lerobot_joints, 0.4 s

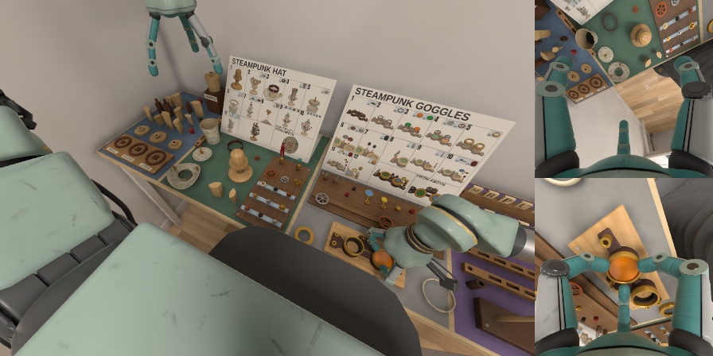R joints 79 46 -99 133 -139 100 120, 349 -183 843, 0 0 -100, -47 88 0, 42, tips 0 -30 132, 25 14 132, -25 15 132. L joints -20 142 13 87 -70 96 -111, 451 419 1183, 0 0 -100, 0 -100 0, 142, tips 0 82 147, 71 -41 147, -71 -41 147. Torso joints 359. Base. Head 26 53. Camera 91 34 1385, 53 27 -80, 45 -90 0
{"right_j1.pos": 78.6, "right_j2.pos": 45.9, "right_j3.pos": -99.1, "right_j4.pos": 132.7, "right_j5.pos": -138.5, "right_j6.pos": 99.6, "right_j7.pos": 120.0, "right_grip.pos": 30, "right_thumb_x.pos": 0.0, "right_thumb_y.pos": -29.7, "right_thumb_z.pos": 132.1, "right_index_x.pos": 24.9, "right_index_y.pos": 14.0, "right_index_z.pos": 131.8, "right_middle_x.pos": -25.1, "right_middle_y.pos": 14.8, "right_middle_z.pos": 131.9, "left_j1.pos": -20.3, "left_j2.pos": 141.9, "left_j3.pos": 12.5, "left_j4.pos": 86.7, "left_j5.pos": -69.6, "left_j6.pos": 96.1, "left_j7.pos": -111.2, "left_grip.pos": 100, "left_thumb_x.pos": 0.0, "left_thumb_y.pos": 82.0, "left_thumb_z.pos": 146.6, "left_index_x.pos": 71.1, "left_index_y.pos": -41.0, "left_index_z.pos": 146.5, "left_middle_x.pos": -71.1, "left_middle_y.pos": -41.1, "left_middle_z.pos": 146.5, "t1.pos": 359.0, "forward.pos": 0.0, "left.pos": 0.0, "turn_left.pos": 0.0, "pan.pos": 26.5, "tilt.pos": 53.3}

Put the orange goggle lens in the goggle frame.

{"right_j1.pos": 79.5, "right_j2.pos": 46.3, "right_j3.pos": -98.6, "right_j4.pos": 133.0, "right_j5.pos": -137.6, "right_j6.pos": 100.0, "right_j7.pos": 119.5, "right_grip.pos": 34, "right_thumb_x.pos": 0.0, "right_thumb_y.pos": -32.9, "right_thumb_z.pos": 132.6, "right_index_x.pos": 28.6, "right_index_y.pos": 16.0, "right_index_z.pos": 132.7, "right_middle_x.pos": -27.7, "right_middle_y.pos": 16.0, "right_middle_z.pos": 132.5, "left_j1.pos": -20.2, "left_j2.pos": 141.8, "left_j3.pos": 12.5, "left_j4.pos": 86.7, "left_j5.pos": -69.6, "left_j6.pos": 96.1, "left_j7.pos": -111.2, "left_grip.pos": 100, "left_thumb_x.pos": 0.0, "left_thumb_y.pos": 82.0, "left_thumb_z.pos": 146.6, "left_index_x.pos": 71.1, "left_index_y.pos": -41.0, "left_index_z.pos": 146.5, "left_middle_x.pos": -71.1, "left_middle_y.pos": -41.1, "left_middle_z.pos": 146.5, "t1.pos": 359.0, "forward.pos": 0.0, "left.pos": 0.0, "turn_left.pos": 0.0, "pan.pos": 26.5, "tilt.pos": 53.3}
